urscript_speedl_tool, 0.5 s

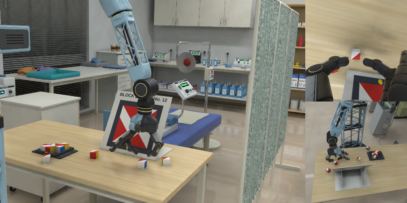R -26 501 1355, -2 100 0, -95 -2 31, 36, tips 0 -31 158, 30 124 157, 0 29 160, -30 120 161. Camera 559, 1 20 98, 100 -3 0

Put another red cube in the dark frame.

speedl(in_tool([0.001, -0.001, 0.047, 0.00, 0.00, 0.00]), a=5)
rq_move(204)
set_thumb([0.000, 0.004, -0.001])
set_index([0.000, -0.005, 0.002])
set_middle([0.000, -0.007, -0.002])
set_ring([0.000, -0.002, 0.002])
